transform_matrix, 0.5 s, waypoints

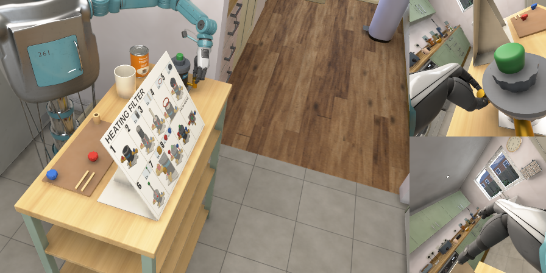R 414 -379 526, 66 75 -6, 75 -65 14, 96, tips 15 -12 123, 21 106 124, 4 106 125. L 442 475 80, -8 -21 -97, -94 35 1, 12, tips 15 -27 125, 16 -63 126, 6 -44 74. Base. Camera 1568 -367 1126, -55 45 -70, 57 82 8
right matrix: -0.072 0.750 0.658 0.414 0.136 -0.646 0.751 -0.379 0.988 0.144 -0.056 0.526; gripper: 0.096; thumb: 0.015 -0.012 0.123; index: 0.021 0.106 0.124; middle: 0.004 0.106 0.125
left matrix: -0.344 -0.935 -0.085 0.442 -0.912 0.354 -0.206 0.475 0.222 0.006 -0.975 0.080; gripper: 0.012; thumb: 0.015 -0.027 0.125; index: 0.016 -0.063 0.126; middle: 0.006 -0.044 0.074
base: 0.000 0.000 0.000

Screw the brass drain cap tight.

right matrix: -0.072 0.750 0.658 0.415 0.136 -0.646 0.751 -0.378 0.988 0.144 -0.056 0.526
left matrix: -0.956 -0.195 -0.218 0.442 -0.191 0.981 -0.042 0.473 0.222 0.002 -0.975 0.079; gripper: 0.000; thumb: 0.017 -0.046 0.120; index: 0.017 -0.048 0.120; middle: 0.007 -0.044 0.069
